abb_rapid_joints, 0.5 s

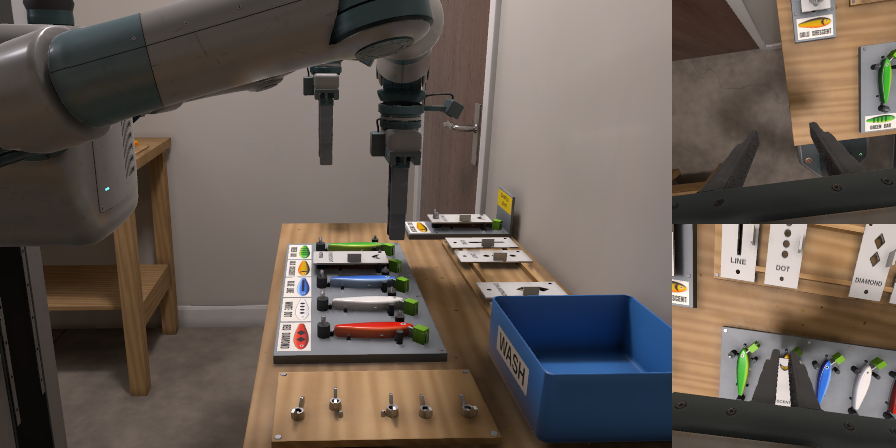R joints 107 13 -106 99 -75 77 -98, 558 16 66, -1 -1 -100, 0 -100 1, 15. L joints 93 63 -73 128 104 -105 68, 449 325 135, 0 0 -100, 2 -100 0, 80. Torso joints 623. Base. Camera 427 -909 350, 4 96 -28, 100 -4 0
T_ROB_R: MoveAbsJ [107.2,13.0,-105.6,99.0,-74.6,76.7,-98.1], vmax, fine, tool0;
T_ROB_R: g_MoveTo 14.8;
T_ROB_L: MoveAbsJ [93.1,63.2,-72.7,128.1,103.8,-105.0,68.0], vmax, fine, tool0;
T_ROB_L: g_MoveTo 80.3;
Set_torso [623.2];
Set_base [0.0,0.0,0.0];

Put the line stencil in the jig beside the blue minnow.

T_ROB_R: MoveAbsJ [101.7,0.3,-104.1,63.8,-73.5,83.0,-118.9], vmax, fine, tool0;
T_ROB_L: MoveAbsJ [93.1,63.2,-72.6,128.2,103.9,-105.0,68.1], vmax, fine, tool0;
Set_base [0.0,0.1,0.0];
